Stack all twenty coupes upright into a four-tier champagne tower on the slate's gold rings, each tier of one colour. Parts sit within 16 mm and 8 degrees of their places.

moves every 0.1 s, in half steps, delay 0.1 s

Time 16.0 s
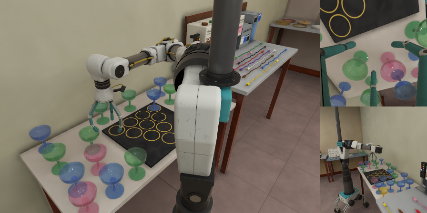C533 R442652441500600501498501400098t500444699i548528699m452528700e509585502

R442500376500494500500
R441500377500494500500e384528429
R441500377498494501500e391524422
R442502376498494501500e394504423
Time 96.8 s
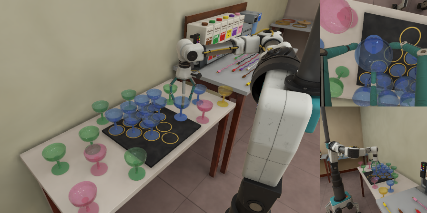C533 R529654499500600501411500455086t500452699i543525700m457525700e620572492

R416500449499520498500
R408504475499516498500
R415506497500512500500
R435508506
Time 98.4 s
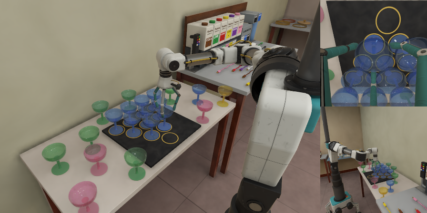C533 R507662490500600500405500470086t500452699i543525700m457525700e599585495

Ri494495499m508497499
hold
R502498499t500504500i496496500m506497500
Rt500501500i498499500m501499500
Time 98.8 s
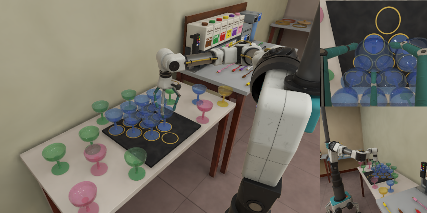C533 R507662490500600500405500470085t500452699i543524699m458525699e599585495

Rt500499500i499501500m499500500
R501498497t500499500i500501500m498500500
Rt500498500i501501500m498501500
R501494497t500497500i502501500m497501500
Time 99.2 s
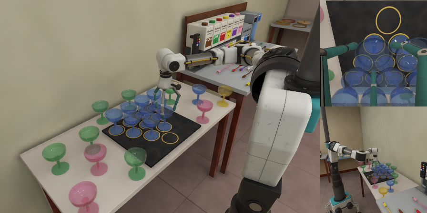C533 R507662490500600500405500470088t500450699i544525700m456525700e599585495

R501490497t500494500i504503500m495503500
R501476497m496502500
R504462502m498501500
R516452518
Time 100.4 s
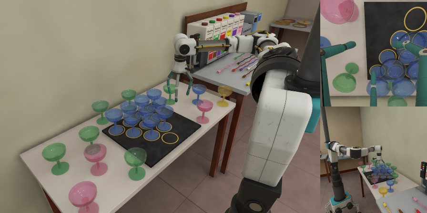C533 R527651515500600500405500470099t500444699i548528700m451528700e615573494

R583498601
R583500601
R583500601
R583500601
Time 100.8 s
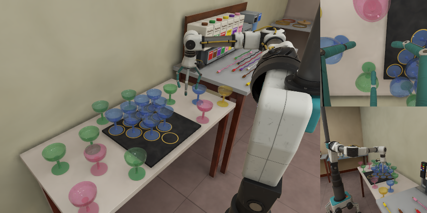C533 R542652533500600499405500470099t500444699i548528700m451528700e623569492

R583500601
R580504596
R572506587
R559508571
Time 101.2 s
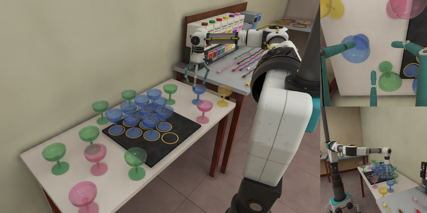C533 R556653551500600499405499470099t500444699i548528700m451528700e625567491

R544508550
R527506528
hold
hold
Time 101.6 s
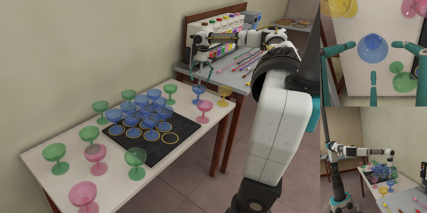C533 R563654560500600499405500470099t500444699i548528700m451528700e624568491

hold
hold
R501508497t500494500i505503500m495503500
R501520497t500492500i507504500m493504500
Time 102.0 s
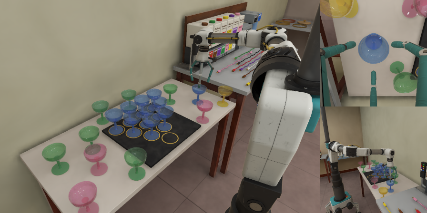C533 R563655560500600500405500470099t500444699i548528700m451528700e624568491

R500532496
R500538496
R501536497
R501532497
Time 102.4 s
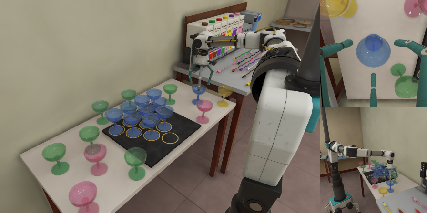C533 R563661560500600500405500470114t500436699i555532700m445532700e624569491

R501520497
hold
hold
hold
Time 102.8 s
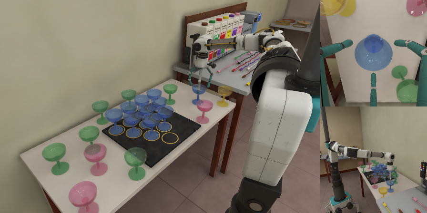C533 R563664560500600500405500470114t500436699i555532700m445532700e623570491

R502498496t500503500i498498500m502499500
R502500496t500509500i493496500m507496500
R501502497t500512500i490494500m510494500
Rt500512500i490494500m510494500
Rt500511500i490494500m510494500
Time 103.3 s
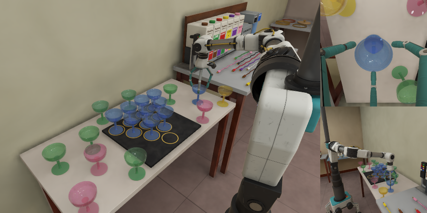C533 R563665560500600500405500470095t500447699i547527700m453527700e623570491

R501492497t500504500i495497500m505497500
R501470494t500505499i493496499m506497499
R500444493t500507499i492495499m507496499
R497410488
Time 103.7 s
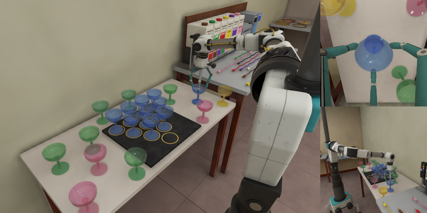C533 R563663560500600500405500470084t500452699i542525700m458524700e623570491

R490384478
R480374458t500506500i492494499
R471380436
R462400410
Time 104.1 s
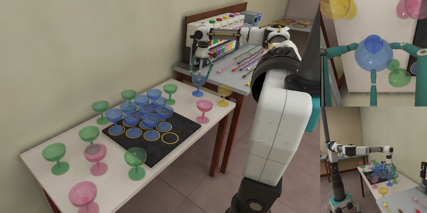C533 R561645556500600500405500470084t500452699i542525700m458524699e626566490

R454420394
R452446379
R453466371e519490493
R458480363e521494492
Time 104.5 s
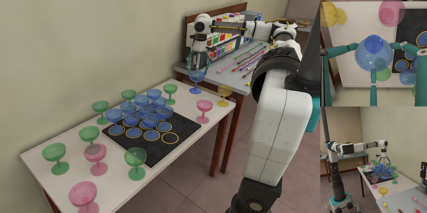C533 R553632538500600501405500470084t500452699i542525699m458524699e631561488

R463490360
R468494359
R471498357
R469498358
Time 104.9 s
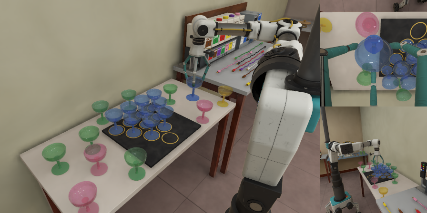C533 R546631514500600501405500470084t500452699i542525699m458524699e634559487

R468498359
R460498362
R452502365
R438512373
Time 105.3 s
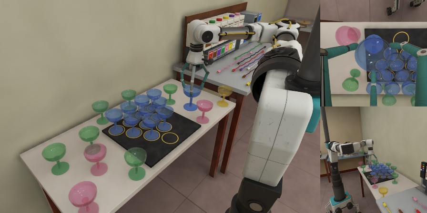C533 R540631490500600501405500470084t500452699i542525699m458524699e633560487

R424526387
R412544407
R407562424e390572525
R414578446e405566515
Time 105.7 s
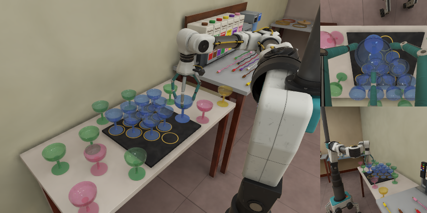C533 R529636474500600500405500470084t500452699i542525699m458524699e617570493

R430588464
R457584480i493494499m507497499
R478568488
R492540495
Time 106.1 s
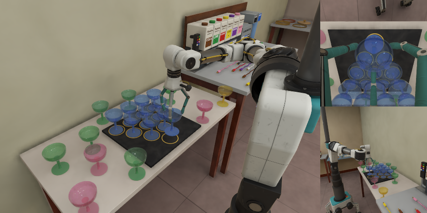C533 R515652466501600500405501470084t500452699i542525699m458524699e602582495

R498518497
hold
hold
hold
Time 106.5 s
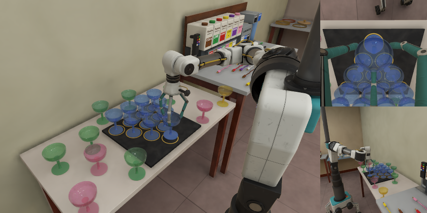C533 R514656466500600500405500470084t500452699i543524699m459524699e601584495

R501508497
R500520500
R502528499
R502526499
R501516497m505496500
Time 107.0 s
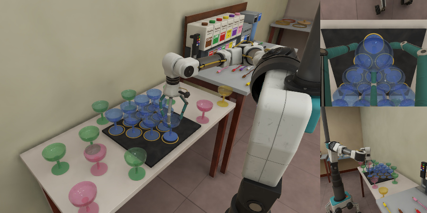C533 R514659466500600500405500470084t500452699i543524699m459524699e601585495

hold
hold
hold
R501498497t500505500i494496500m505497500
R501500497t500502500i498499500m502499500
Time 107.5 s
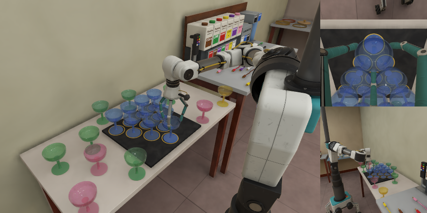C533 R514662466500600500405500470084t500452699i543524699m458524700e601586494

Rt500499500i501500500m499500500
Ri501500500m499501500
R501494497t500498500i502501500m498501500
R501490497t500497500i502501500m498501500
R501474497t500494500i505503500m495503500
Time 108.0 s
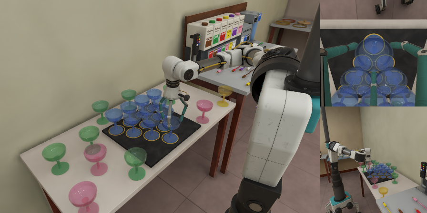C533 R514662466500600500405500470088t500450699i545526700m457525700e601586494

R497462492t500494500i504502500m495503500
R488452477
R474450455
R453458430
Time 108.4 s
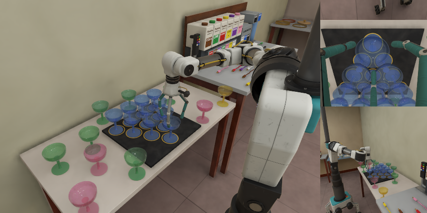C533 R513656465500600500405500470099t500444699i548528700m452528700e600585495

R438468409
R428482394
R424490387e375538478
R423496386
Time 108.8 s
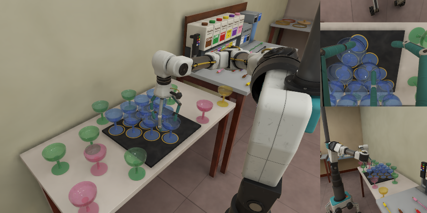C533 R502651449500600500405500470099t500444699i549528700m452528700e584591494

R423500386e375518468
R424502387e379506463
R425504389e383500458
R429506391e389486457
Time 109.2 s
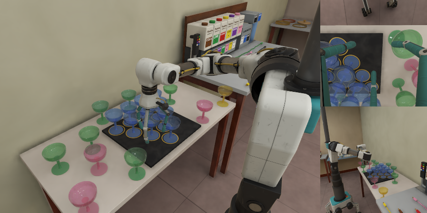C533 R489652430500600500405500470099t500444699i549528700m452528700e561595488

R434510400e400488455
R447512420
R461512439
R480508465
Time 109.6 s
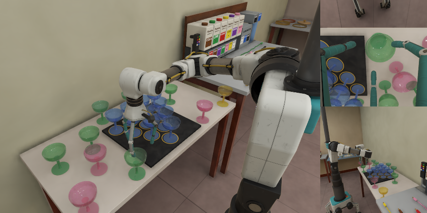C533 R477654414501600500405501470099t500444699i549528700m452528700e541593480

R492502484
hold
R501498497
hold
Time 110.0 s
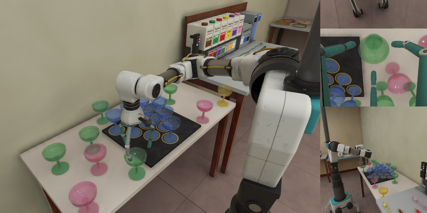C533 R476655411500600500405500470099t500444699i549528700m452528700e538594477

R501500497t500497500i502502500m497501500
R499508498t500492500i507504500m493504500
R500520500
R500532500
R501540497
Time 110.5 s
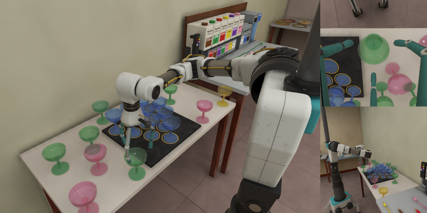C533 R475657411500600500405500470113t500437699i555531700m445531700e538595477

R501540497
R501534497
R501522497
hold
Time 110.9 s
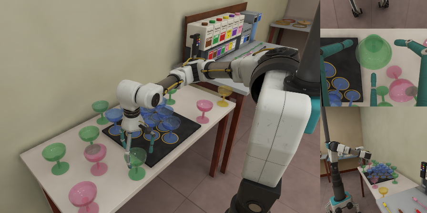C533 R475663411500600500405500470115t500436699i555532700m445532700e539599476

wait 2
R501500497t500503500i498499500m502499500
Rt500509500i493496500m507496500
R501502497t500512500i490494500m510494500
Rt500512500i490494500m510494500
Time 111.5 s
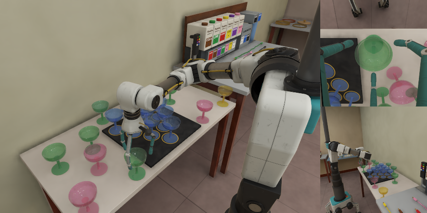C533 R475665411500600500405500470109t500440699i553530700m447530700e540600476

Rt500511500i490494500m510494500
R502494499t500504500i495498500m504498500
R502474499t500505499i493497499m506496499
R500450500m506496499
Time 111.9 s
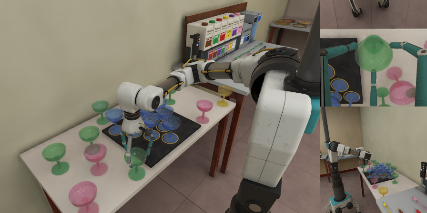C533 R475665411500600500405500470087t500451700i544525700m456525700e540600476

R500418504i494496499
R502396515t500504500e496440519
R505382535i495496500e505408535
R507382552e520402542
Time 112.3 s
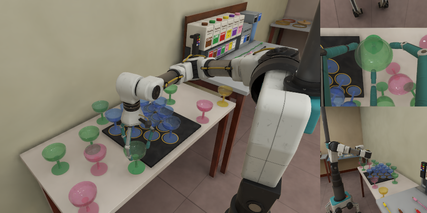C533 R475654413500600500405500470087t500451699i543525699m456525699e539594477

R511396576e541416545
R512412594
R513434610
R514452619
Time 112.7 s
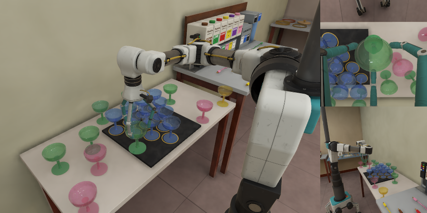C533 R477636425500600500405500470087t500451699i544525700m457525699e544579485

R516468625
R517476627
R516484630
R516486630
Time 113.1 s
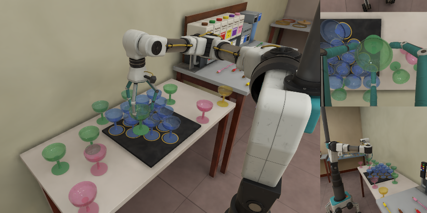C533 R479630443500600499405500470087t500451699i544525700m457525699e557575491

R516488630
R516488630e557486516
R515490628e551486513
R513488629e544488510
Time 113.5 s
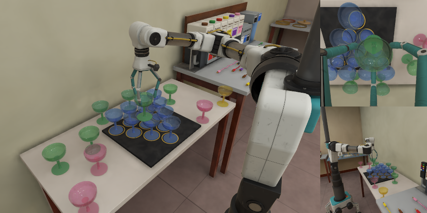C533 R482628469500600499405500470087t500451699i544525700m457525699e568574495

R516488630e533490507
R516488630
R516490630
R517492627
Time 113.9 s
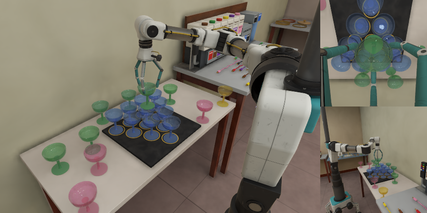C533 R484626490500600499405500470087t500451699i543525700m457525699e575571496

R516494622
R514496612
R512502590
R509508566
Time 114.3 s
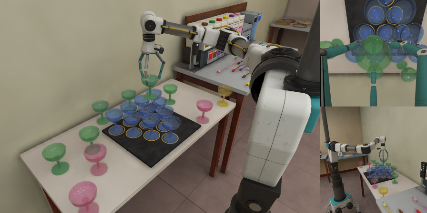C533 R487626515500600499405500470087t500451699i543525700m457525699e576571496

R505506537
hold
hold
hold
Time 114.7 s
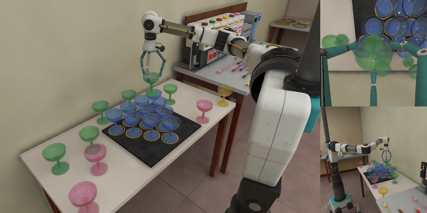C533 R488628524500600499405500470087t500451699i543525700m457525699e575571496

R501508494
R502520496
R502528496e504506500
R502524496
